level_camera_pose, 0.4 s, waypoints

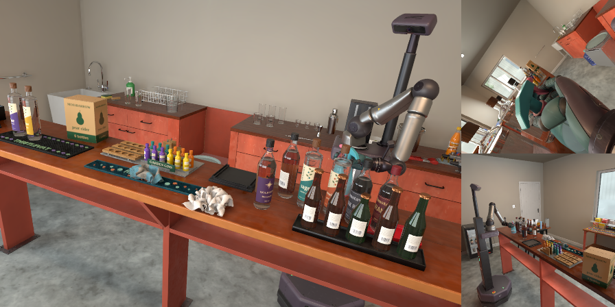R 516 470 1279, -89 0 -45, -45 0 89, 43, tips 14 18 123, 21 77 126, 4 76 125, -12 72 122, -28 75 109. Base. Camera 674, 3 35 93, 100 -9 0
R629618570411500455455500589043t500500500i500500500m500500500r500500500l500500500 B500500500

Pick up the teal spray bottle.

R629617570411500455455500589029t502507499i500494500m500498500 B500510500
